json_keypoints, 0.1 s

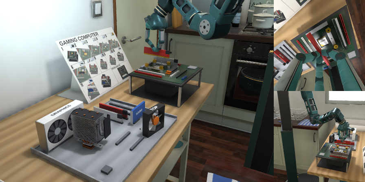R 335 -346 210, 0 1 -100, -100 4 0, 1, tips 0 -6 151, 12 7 152, -5 3 151. Base. Camera 434 757 488, -1 -91 -41, -100 1 0
{"arm": {"points": [334.7, -347.8, 330.1, 345.0, -346.8, 210.1, 324.3, -345.9, 210.2], "thumb": [0.0, -5.6, 151.0], "index": [12.3, 7.1, 152.0], "middle": [-5.5, 3.2, 150.5]}, "base": [0.0, 0.0, 0.000]}

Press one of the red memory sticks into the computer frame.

{"arm": {"points": [300.6, -397.5, 336.4, 329.4, -397.5, 216.1, 269.7, -394.5, 216.7], "thumb": [0.0, 22.2, 129.3], "index": [-26.3, -15.1, 116.8], "middle": [28.4, -16.8, 116.6]}, "base": [0.1, 0.0, 0.000]}
